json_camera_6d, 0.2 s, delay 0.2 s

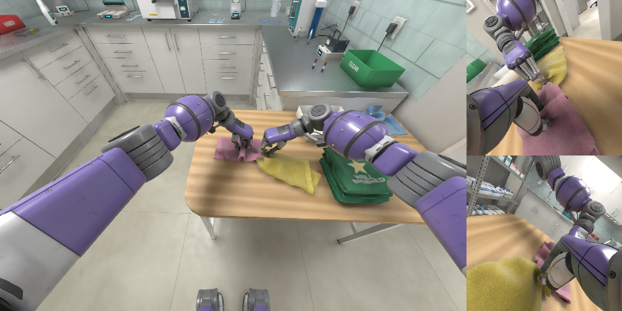R 128 -10 612, -26 60 76, -97 -16 -21, 0, tips 15 38 123, 16 55 124, 7 45 63, -10 43 56. L 38 -31 650, 1 62 79, -100 -5 5, 1, tips 15 -35 123, 16 -58 124, 6 -45 62, -10 -43 56. Base. Head 0 52. Camera 1309, 0 -62 -78
{"right": {"position": [0.128, -0.010, 0.612], "rotation": [0.001, 0.785, -0.619, -0.965, -0.161, -0.206], "gripper": 0.000, "thumb": [0.015, 0.038, 0.123], "index": [0.016, 0.055, 0.124], "middle": [0.007, 0.045, 0.063], "ring": [-0.010, 0.043, 0.056]}, "left": {"position": [0.038, -0.031, 0.650], "rotation": [-0.074, 0.784, -0.616, -0.997, -0.051, 0.055], "gripper": 0.001, "thumb": [0.015, -0.035, 0.123], "index": [0.016, -0.058, 0.124], "middle": [0.006, -0.045, 0.062], "ring": [-0.010, -0.043, 0.056]}, "base": [0.000, 0.000, 0.000], "head": [-0.002, 0.902]}

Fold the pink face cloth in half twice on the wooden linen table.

{"right": {"position": [0.126, -0.013, 0.606], "rotation": [0.001, 0.785, -0.619, -0.961, -0.170, -0.217], "gripper": 0.000, "thumb": [0.016, 0.048, 0.120], "index": [0.018, 0.045, 0.120], "middle": [0.007, 0.045, 0.063], "ring": [-0.010, 0.043, 0.056]}, "left": {"position": [0.038, -0.043, 0.632], "rotation": [-0.071, 0.786, -0.615, -0.997, -0.030, 0.078], "gripper": 0.000, "thumb": [0.016, -0.046, 0.120], "index": [0.017, -0.049, 0.121], "middle": [0.006, -0.044, 0.063], "ring": [-0.010, -0.042, 0.056]}, "base": [0.000, 0.000, 0.000], "head": [-0.001, 0.902]}
